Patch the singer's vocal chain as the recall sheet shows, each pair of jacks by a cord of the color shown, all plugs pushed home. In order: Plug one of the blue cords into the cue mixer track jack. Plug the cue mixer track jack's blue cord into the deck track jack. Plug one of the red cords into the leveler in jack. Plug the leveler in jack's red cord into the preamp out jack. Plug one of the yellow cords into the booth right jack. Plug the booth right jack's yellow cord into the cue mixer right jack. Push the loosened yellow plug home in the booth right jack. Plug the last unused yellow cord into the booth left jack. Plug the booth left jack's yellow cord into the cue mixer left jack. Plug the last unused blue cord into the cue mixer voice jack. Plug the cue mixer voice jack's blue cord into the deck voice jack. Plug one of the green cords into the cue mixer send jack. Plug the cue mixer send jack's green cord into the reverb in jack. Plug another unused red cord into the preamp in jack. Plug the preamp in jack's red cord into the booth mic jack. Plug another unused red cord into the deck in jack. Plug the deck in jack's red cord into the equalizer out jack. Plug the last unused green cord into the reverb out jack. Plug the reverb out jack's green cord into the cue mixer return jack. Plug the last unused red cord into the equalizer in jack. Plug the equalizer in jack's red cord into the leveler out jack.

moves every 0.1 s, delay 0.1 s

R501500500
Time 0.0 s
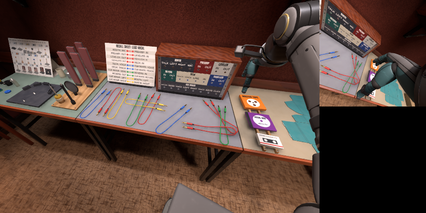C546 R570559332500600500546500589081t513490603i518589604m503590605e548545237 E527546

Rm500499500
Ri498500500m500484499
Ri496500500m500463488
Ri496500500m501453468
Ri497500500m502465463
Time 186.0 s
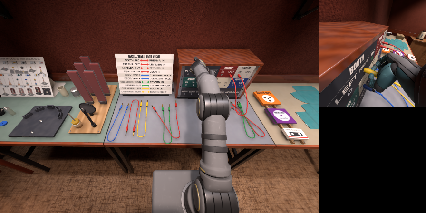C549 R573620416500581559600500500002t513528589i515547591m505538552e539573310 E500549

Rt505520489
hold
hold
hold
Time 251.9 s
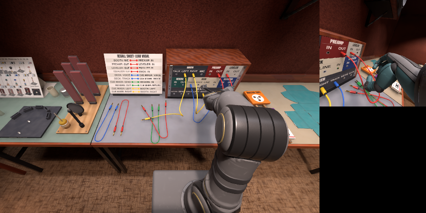C549 R582615371519576562587458525014t514521590i514558591m505537562e536546271 E500549

R437524494492474505500
R437525495491473505500
R438525496490472505500
R438525498489472504500
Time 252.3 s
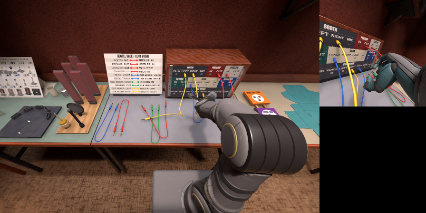C549 R560623369498582557578466552014t514521590i514558591m505537562e537545267 E500549

R438525500489472503500
R437526502489472502500
R437526504489472502500
R438527505489472501500
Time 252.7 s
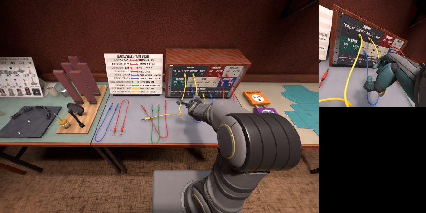C549 R539632368478588543559476577014t514521590i514558591m505537562e535546268 E500549

R438527506490473500500
R438526507490474499500
R437526507491475498500
R436526507492476498500
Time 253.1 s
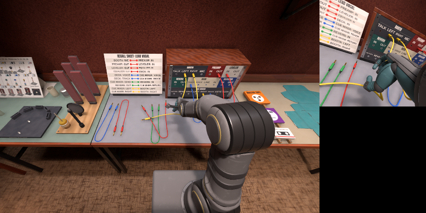C549 R516642369468592522529488595014t514521590i514558591m505537562e532549279 E500549

R437528507493478498500
R438530506493479498500
R443534506494482497500
R450537504495484497500
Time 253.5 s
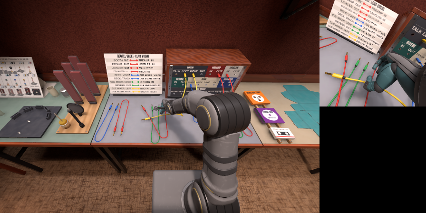C549 R497650371467594507507495600014t514521590i514558591m505537562e531554288 E500549

R464536502497489498500
R477532501498493499500
R489524500
R495517500
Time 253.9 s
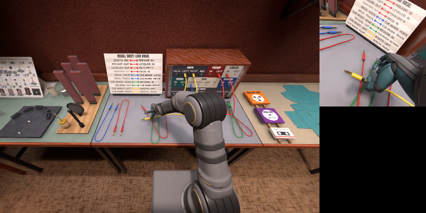C549 R484662371469595498492500600014t514521590i514558591m505537562e526561298 E500549

R498510500
R499506500
hold
hold
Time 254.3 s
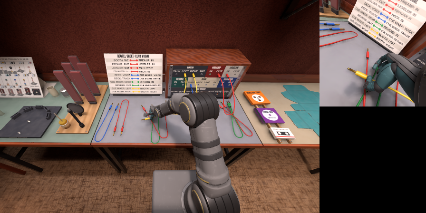C549 R482667371470595497491500600014t514521590i514558591m505537562e524564300 E500549

hold
R501500500
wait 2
R499502500500501500500
R498505499500503500500
R495510497500506500500
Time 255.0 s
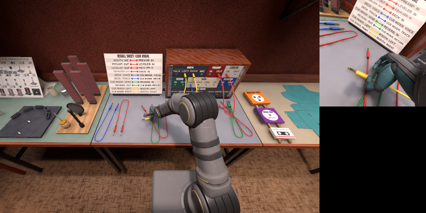C549 R482667371469595497491500600014t514521590i514558591m505537562e524565300 E500549

R493513496500509501500
R493516497501510501500
R494516498501508500500
R496514499501505500500
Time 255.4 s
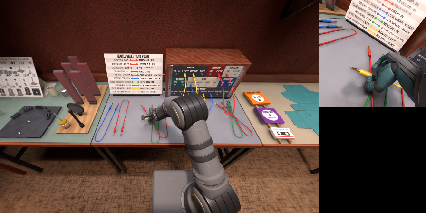C549 R480671370469595499499500600014t514521590i514558591m505537562e517566299 E500549

R498511499
R500507500
R500505500
hold
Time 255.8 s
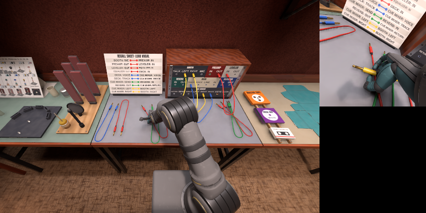C549 R479675370469595502504499600013t514521590i514557591m505537562e512569299 E500549

R500504499m500500501
Ri499501502
hold
Ri499502502
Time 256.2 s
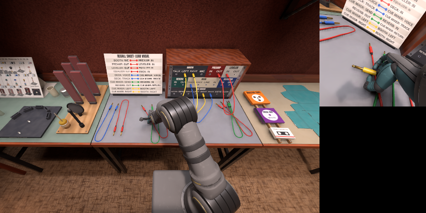C549 R479675371469595503504499600013t514521590i514557590m505536562e511569299 E500549

Ri499502503
Rt500505500i500497502
Ri500496501
Ri500498501
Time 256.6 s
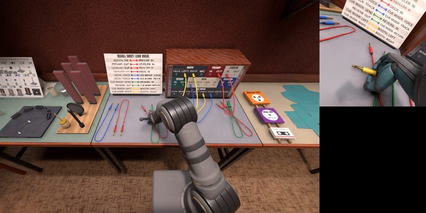C549 R479675371469595503504498600012t514522590i514557591m505536563e511569299 E500549

Ri500501501
Rt500502500
hold
Rt500502500
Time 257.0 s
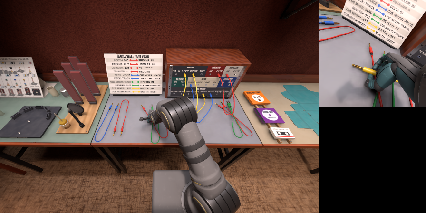C549 R479675371469595503504498600008t514526590i515556591m505536563e511569299 E500549

Rt500502500
hold
hold
Rt500501500
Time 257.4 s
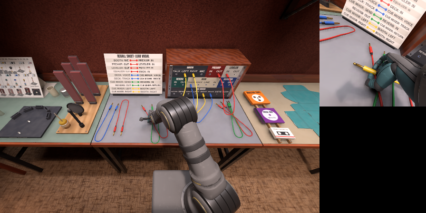C549 R479675371469595503504498600006t515528591i515556591m505536563e511569299 E500549

Rt500501500
Rt500499500
Rt500500499i500498500m500500499
Rt501503497i501494499m500500498
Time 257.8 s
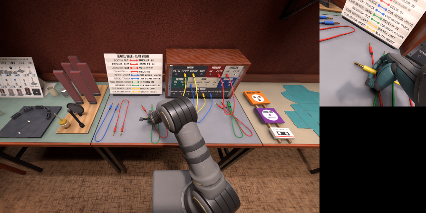C549 R479675371469595503504498600006t515529591i515556591m505536563e511569299 E500549

Rt501508495i501491497m500500497
Rt501508496i501491497m500500497
Ri501493498m500500497
Rm500500497
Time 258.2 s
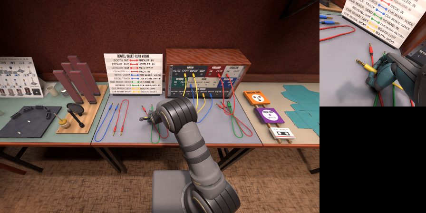C549 R479675371469595502504499600000t515532588i515552589m505537560e511569299 E500549

Rt500505498i501493498
Rt500506498i501492498m500500497
hold
Rm500500498
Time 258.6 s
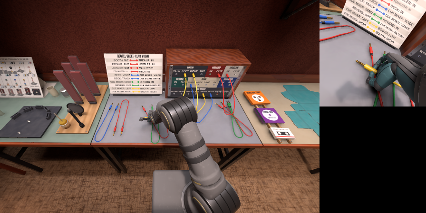C549 R479675371469595502504499600000t515533588i515552589m505537556e511569299 E500549

Rt501507497i501492498m500500498
Rm500501498
hold
hold
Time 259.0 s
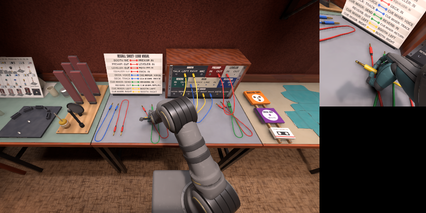C549 R479675371469595502504499600000t515533588i515552590m505537554e511569299 E500549

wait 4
R501504498499500506500
R501504498499500512500
R501504498499500518500e540505521
R501504498500499521500
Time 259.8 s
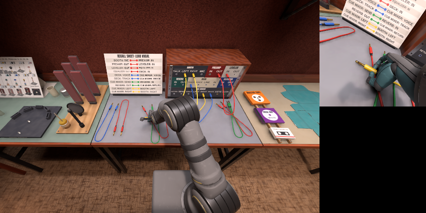C549 R479675371464593503504499600000t515533588i515552590m505538553e515569301 E500549

R501503498500499523500
R500503498500499523500
R500503498500500520500
R499503498500500516500
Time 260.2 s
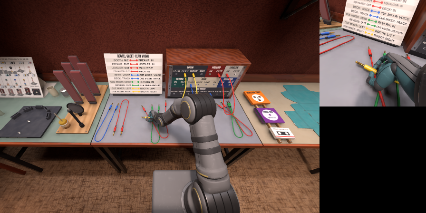C549 R478675371444583503504499600000t515533588i515552590m505538553e529572308 E500549

R499503498500500511500
hold
hold
hold
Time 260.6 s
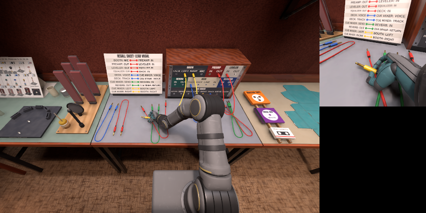C549 R478675370432574504505499600000t516533588i515552590m505538553e536576311 E500549

hold
R499499499499499500500
R500494499
R503485499499500500500i501491497
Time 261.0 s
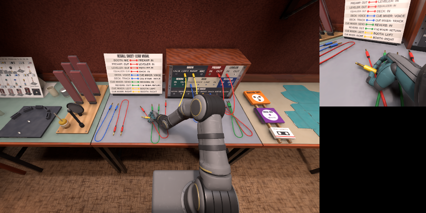C549 R478675370432573504505499600000t516533588i515552590m505538553e537576311 E500549

R507475500499501500500
R516463501498504500500
R523455501496507500500
R532448501495511500500
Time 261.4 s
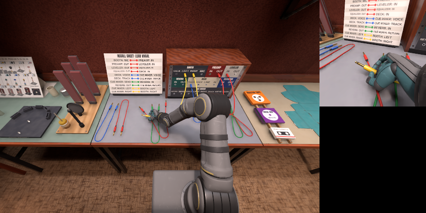C549 R480668370432573504505500600000t515532589i515552591m505538553e539571307 E500549

R537445501493513500500
R541444501492515500500
R542444500491517500500
R543444500491518500500
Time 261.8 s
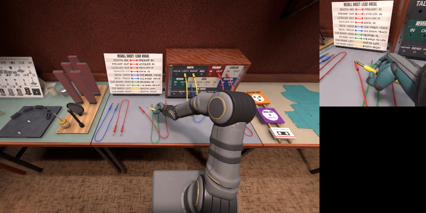C549 R491651371433574508519507598000t515532589i515552591m505538553e544558295 E500549

R543444500490520501500
R545446501490520501500
R548449502490521502500
R553457503489522503500
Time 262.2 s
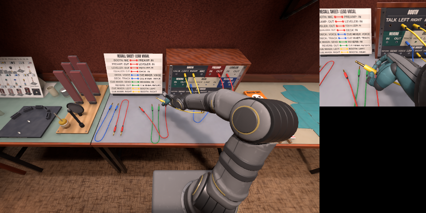C549 R505633371435574514539517590000t515532589i515552591m505538553e550550280 E500549

R559466503489523504500
R564479504489523505500e509497484
R568489505490523506500e512500492
R569498506490523507500e515503499
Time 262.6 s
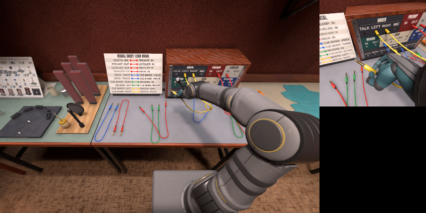C549 R523621372437574522560529575000t515532589i515552591m505538553e553548270 E500549

R570503506491523507500e516505502
R570505506491523507500
R570506507492523507500
R567512511493523508500
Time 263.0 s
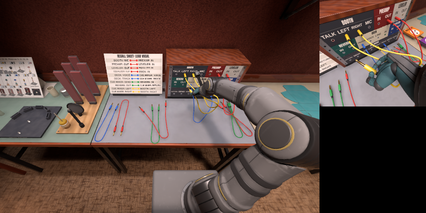C549 R545621374437572530574542553000t515532589i515552591m505538553e558549270 E500549

R561521517493522508500
R547534525494521508500
R532545532495520508500t501508496i502491495
R516553537496519507500e514533546
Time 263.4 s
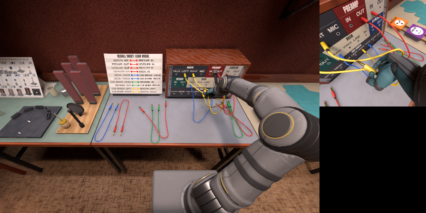C549 R566626379439569540580552530000t515532589i515552591m505538553e565555277 E500549

R505557538496518507500
R497559537497516506500
R493559535498514506500
R490555531499511504500
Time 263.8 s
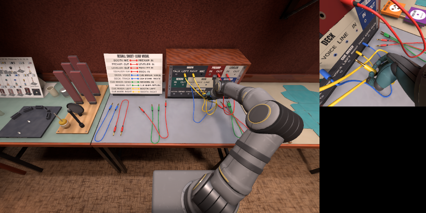C549 R570644391443566549579560511000t515533589i515552591m505538553e569566292 E500549

R490549527499508503500
R491537522
R494526518
R496516514
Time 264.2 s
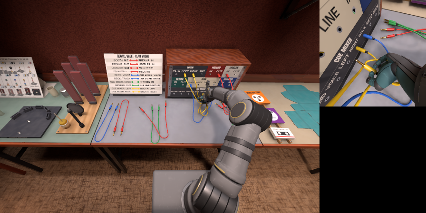C549 R567660401445564554577564502000t515532589i515551591m505538553e567577303 E500549

R498509511
R499505508
hold
R500501503
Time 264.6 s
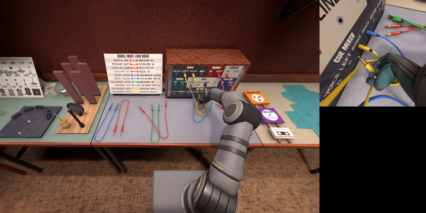C549 R566664405446564554577564502000t515532589i516551590m505538553e566582307 E500549

hold
hold
hold
hold
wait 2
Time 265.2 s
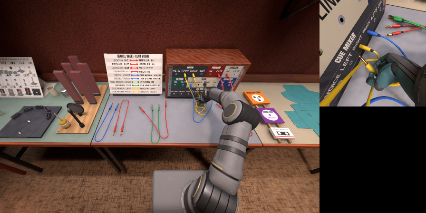C549 R566664405446564554577564502000t515532589i516551590m505538553e565583308 E500549

R499501502
R497503503499498501500
R493507504497496501500
R490509505494494501500
R489510505493494500500
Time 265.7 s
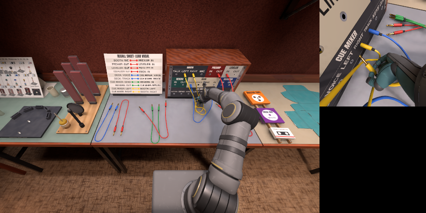C549 R565665406445565552577564502000t515532589i516551590m505538553e565584308 E500549

R490510505493494500500
R492508503
R495507502497497501500
R496505501
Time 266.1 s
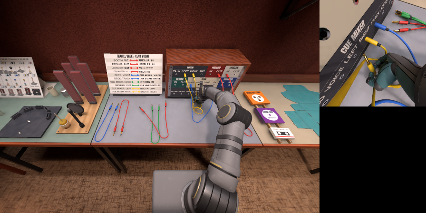C549 R562668407442568545577564502000t515532589i516551590m505538553e564589311 E500549

hold
hold
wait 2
R501500499
R502497497
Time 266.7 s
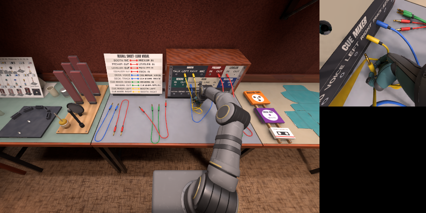C549 R561669407442569544577564503000t515532589i516550590m505538553e563590312 E500549

R504493494500499500500
R506487490500498500500
R509479485501496499500
R511471480501495499500e514472479
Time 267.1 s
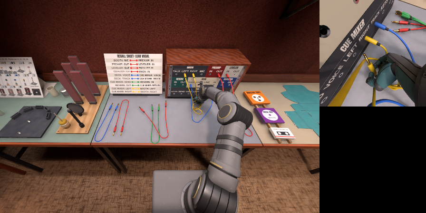C549 R562667405442569543577563503000t515532589i516550590m505538553e564587310 E500549

R512464477502494497500e514467473
R512459475503493497500t501508497i501493498e512465470
R510457474504491496500t501509496i501492497e508464468
R508455474504491496500e506465466
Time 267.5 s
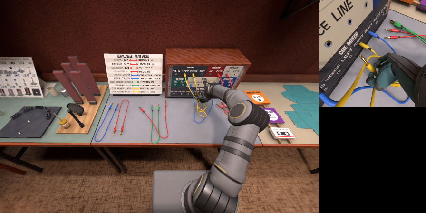C549 R565657398441569541579561509000t515532589i516551590m505538553e568577303 E500549

R505455474504490496500i501491496e503467466
R501455474505490496500t501509496e500468465
R498457473505490496500e497470464
R494457473505490496500
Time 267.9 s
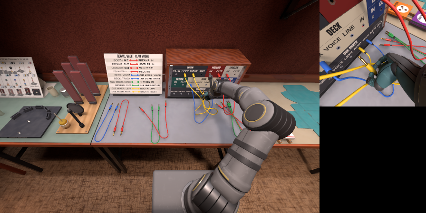C549 R567642390440570539580557520000t515532589i515551591m505538553e569566291 E500549

R490458473504491497500
R484459475504491497500
R479462477504492498500
R475466479504493498500
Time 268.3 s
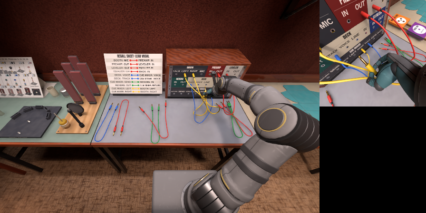C549 R564628381439571537579552532000t514532589i515551591m505538553e566556280 E500549

R477474483503495499500
R480481488502496499500
R486488493t501508496i501492496
R491492496t501505498i501495498
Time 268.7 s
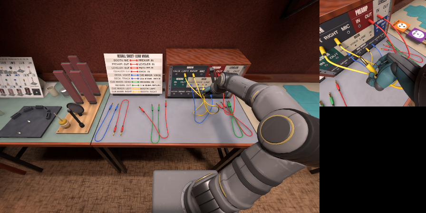C549 R556618375439570535578548539000t514532589i515551591m505538553e558550271 E500549

R495495498t501503499i501496499
R497496499
Rt501504498
hold
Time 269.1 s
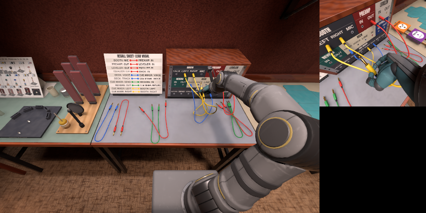C549 R554617374438570535578548540001t515531590i515551592m505538553e557549270 E500549

hold
R501500500
hold
hold
hold
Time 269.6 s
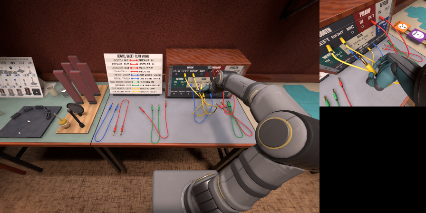C549 R554616374438570535578549540001t515531590i515552592m505538553e557549270 E500549

R501501498500500499500
R503503494500501499500
R506507488501502498500
R509510482502505497500
R513514474503508495500
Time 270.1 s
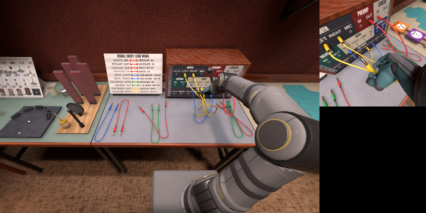C549 R555618371440571536579547539001t515531590i515552592m505538553e556548268 E500549

R516519466504512494500
R518526461504515492500
R520529460504517490500e429497495
R521532464504518488500
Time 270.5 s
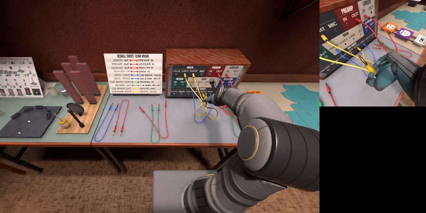C549 R560624361450573547586540531001t515531590i515552592m505538553e542545263 E500549

R520532469504519487500
R517535475503519488500
R515537480503519488500
R514541485502518488500
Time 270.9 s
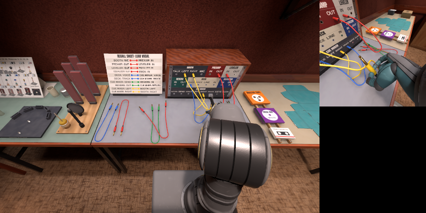C549 R567635351471576558596526513000t515531590i515552592m505538553e525546264 E500549

R513544488502518488500
R513547490501518488500
R513550490500518488500
R512552491499517489500
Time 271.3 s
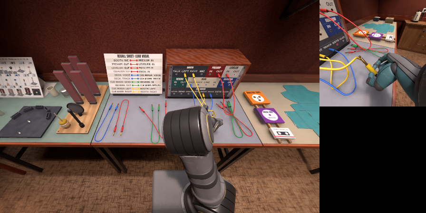C549 R572649348494577564599513493000t515532590i515552592m505538553e512553277 E500549

R510552491499516490500
R508547494499512492500i501494496
R506541495499509494500t501506498i501493496
R504532497
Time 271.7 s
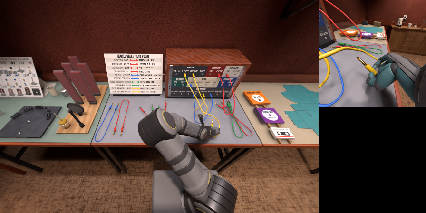C549 R576665345514577563597501477000t515531590i515551591m505538553e497573291 E500549

R502526498
R501518500
R501513500t501507497
R500508500t501508496i501493496
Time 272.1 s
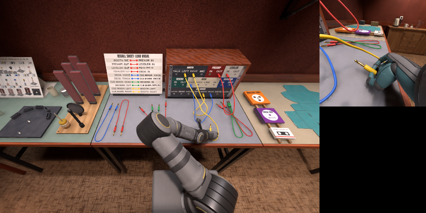C549 R577674344517577562597499474000t515531590i515551591m505538553e494583296 E500549

R500505500t501509495i501492496
Rt502510495i502491495
R501501500
hold
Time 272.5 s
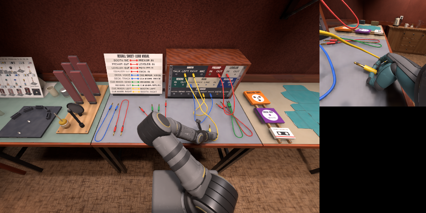C549 R577675344517577562597499474000t514532589i516551591m505538553e494585297 E500549

hold
hold
hold
hold
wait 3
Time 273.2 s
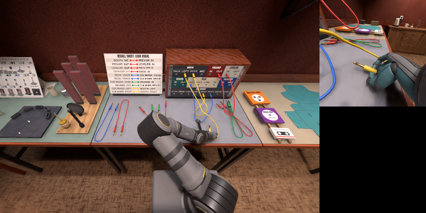C549 R577675344517577562597499474000t514532590i517551591m505538553e494585297 E500549

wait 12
R501497500
R501493500
R501486500
R501478501500500502500
